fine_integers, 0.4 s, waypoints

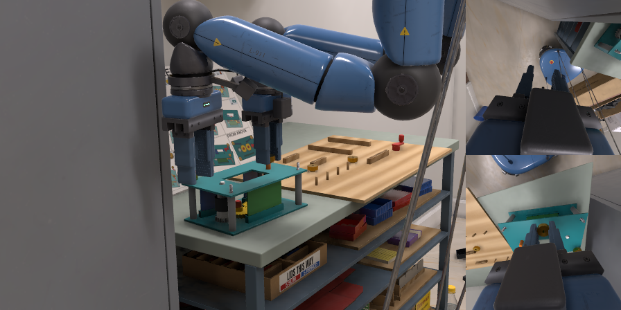R 393 12 133, 0 -1 -100, 17 99 -1, 24. L 371 289 173, 0 0 -100, 0 -100 0, 39. Base. Camera -204 1116 451, 51 -83 -24, -86 -51 -4
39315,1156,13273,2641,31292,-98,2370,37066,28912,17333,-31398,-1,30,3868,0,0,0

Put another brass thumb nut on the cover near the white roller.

42065,8724,14165,871,31398,-35,46,37040,28913,17337,-31408,-1,34,3868,-9,3,0
